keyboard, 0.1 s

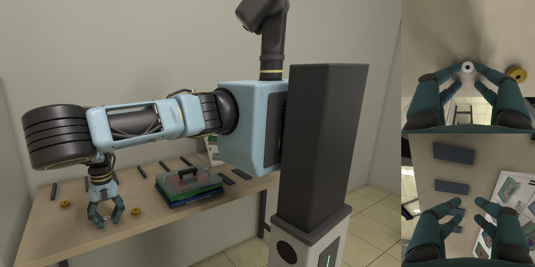R 162 345 988, 0 100 0, -62 0 78, 22, tips 18 -19 131, 19 19 131, -19 19 131, -19 -19 131. L -304 451 606, 0 100 0, 88 0 48, 24, tips 19 20 131, 19 -20 131, -19 -20 131, -19 20 131. Base. Camera 1267, 0 27 96, 100 1 0

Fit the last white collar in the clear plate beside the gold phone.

R> x1 L> x1
